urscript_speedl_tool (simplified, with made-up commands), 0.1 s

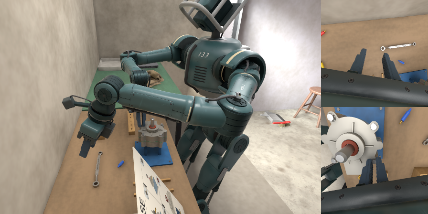R -75 462 771, 1 100 1, -93 2 -37, 9. L -206 377 487, -41 91 8, 18 -1 98, 38. Base. Camera 598, 1 44 90, 100 -2 0

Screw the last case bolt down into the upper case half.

right: speedl(in_tool([-0.002, -0.004, 0.000, -0.04, 0.02, 2.00]), a=5)
right: rq_move(236)
left: speedl(in_tool([0.000, 0.000, 0.000, 0.00, 0.00, 0.00]), a=5)
left: rq_move(168)
set_base([0.000, 0.000, 0.00])
